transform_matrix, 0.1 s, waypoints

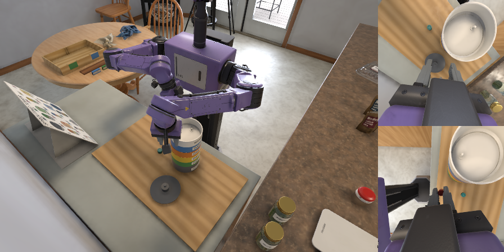R 375 119 230, -7 40 -91, 99 17 0, 14. L 559 204 265, -21 -12 -97, -49 87 0, 44. Base. Camera 930 533 878, -57 -38 -73, -57 82 2
right matrix: -0.156 0.985 -0.070 0.375 0.901 0.171 0.399 0.119 0.405 -0.001 -0.914 0.230; gripper: 0.014
left matrix: -0.847 -0.489 -0.211 0.559 -0.474 0.872 -0.121 0.204 0.243 -0.002 -0.970 0.265; gripper: 0.044
base: 0.000 0.000 0.000

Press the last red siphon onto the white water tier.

right matrix: -0.477 0.853 -0.214 0.404 0.781 0.523 0.342 0.172 0.403 -0.004 -0.915 0.289; gripper: 0.000
left matrix: -0.561 -0.794 -0.235 0.601 -0.730 0.608 -0.311 0.224 0.390 -0.003 -0.921 0.208
